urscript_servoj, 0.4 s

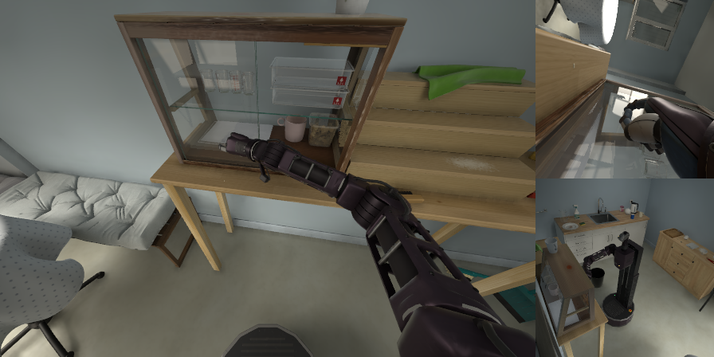R joints 69 19 -73 86 31 -24 -25, 641 108 1102, 90 17 -41, -8 97 23, 0, tips 27 65 79, 24 92 102, 4 34 54, -9 32 50, -18 31 46. Torso joints 725. Base. Head 0 45. Camera 128 2 1449, 71 0 -70, 0 -100 0
servoj([1.2060, 0.3334, -1.2694, 1.4981, 0.5369, -0.4240, -0.4399])
rq_move(255)
set_thumb([0.027, 0.065, 0.079])
set_index([0.024, 0.092, 0.102])
set_middle([0.004, 0.034, 0.054])
set_ring([-0.009, 0.032, 0.050])
set_little([-0.018, 0.031, 0.046])
set_torso([0.725])
set_base([0.000, 0.000, 0.0000])
set_head([-0.0011, 0.7838])

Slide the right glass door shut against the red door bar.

servoj([1.2161, 0.4585, -1.2904, 1.5673, 0.6074, -0.3824, -0.4503])
set_little([-0.019, 0.032, 0.046])
set_base([0.000, 0.000, -0.0007])
